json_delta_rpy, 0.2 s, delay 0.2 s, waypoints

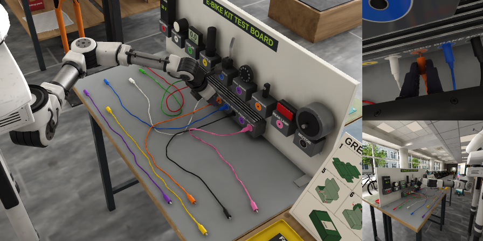R 889 0 57, 52 -1 -86, -1 -100 1, 13. Base. Camera 141 -952 1036, 40 63 -67, 84 -54 0

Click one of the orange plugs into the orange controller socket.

{"arm": {"position": {"x": 15.3, "y": 0.8, "z": 0.2}, "rotation": {"roll": 0.2, "pitch": -0.7, "yaw": 0.0}, "grip": 0.00}, "base": {"forward": -0.3, "left": 0.0, "turn_left": 0.0}}
